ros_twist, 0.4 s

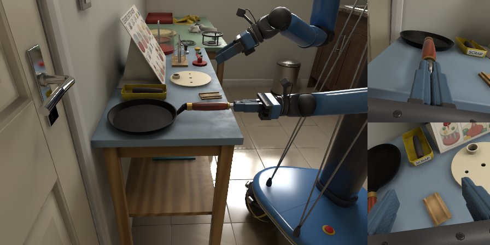R 452 -240 152, 73 -36 -58, -51 -85 -11, 94. L 472 -65 43, 95 -32 0, -32 -95 1, 6. Base. Camera 911 543 418, -33 -79 -52, -93 38 1

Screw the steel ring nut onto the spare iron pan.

right_twist: {linear: {x: 0.000, y: 0.000, z: 0.000}, angular: {x: 0.00, y: 0.00, z: 0.00}}
right_gripper: {position: 0.094}
left_twist: {linear: {x: -0.007, y: 0.003, z: 0.001}, angular: {x: 0.03, y: -0.01, z: 0.00}}
left_gripper: {position: 0.000}
cmd_vel: {linear: {x: 0.000, y: 0.000}, angular: {z: 0.000}}
